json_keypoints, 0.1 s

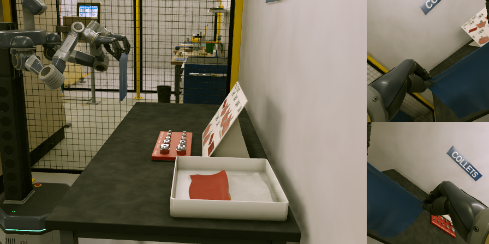R 568 -188 336, 47 3 -88, 88 4 47, 0, tips 14 40 125, 21 51 126, 4 50 125, -12 47 121, -27 49 110. L 573 29 337, 47 -4 -88, -88 8 -47, 0, tips 16 -42 125, 23 -53 127, 5 -50 125, -13 -47 122, -28 -49 109. Base. Camera 963 -2192 554, -2 96 -27, 100 3 2
{"right": {"points": [511.8, -191.6, 441.8, 559.3, -188.6, 331.2, 576.9, -187.7, 340.6], "thumb": [14.4, 40.4, 125.0], "index": [21.4, 50.7, 125.8], "middle": [4.0, 50.1, 125.3], "ring": [-12.3, 47.2, 121.4], "little": [-27.3, 49.3, 109.5]}, "left": {"points": [517.2, 33.0, 442.6, 564.4, 29.3, 331.9, 582.0, 27.7, 341.3], "thumb": [15.6, -42.4, 124.9], "index": [22.6, -53.3, 126.6], "middle": [4.7, -49.9, 125.5], "ring": [-12.6, -47.0, 121.8], "little": [-28.1, -49.2, 109.4]}, "base": [0.0, 0.0, 0.000]}

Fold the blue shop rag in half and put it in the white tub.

{"right": {"points": [511.9, -192.0, 441.8, 559.3, -189.1, 331.2, 577.0, -188.2, 340.6], "thumb": [16.8, 58.0, 118.6], "index": [20.0, 40.3, 121.9], "middle": [4.5, 46.4, 123.5], "little": [-27.4, 49.9, 109.5]}, "left": {"points": [517.2, 33.1, 442.6, 564.5, 29.6, 331.9, 582.1, 28.0, 341.3], "thumb": [16.4, -59.2, 118.6], "index": [20.4, -40.9, 122.4], "middle": [4.4, -46.7, 123.6], "ring": [-12.6, -47.2, 121.8], "little": [-27.5, -49.5, 109.4]}, "base": [0.1, 0.0, 0.000]}
